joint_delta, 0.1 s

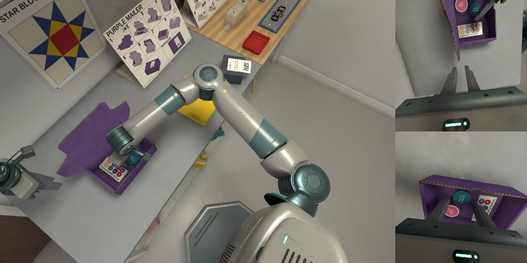R joints 94 18 -95 99 -98 83 -103, 631 -10 36, 20 2 -98, -8 100 0, 69. L joints 121 29 -124 76 -55 77 -51, 708 227 171, 0 -11 -99, -100 -7 0, 24. Torso joints 595. Base. Camera 249 42 911, 24 -33 -91, -79 -62 1

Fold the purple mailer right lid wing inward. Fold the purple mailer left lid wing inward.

R544500530494549537492500 B500500500
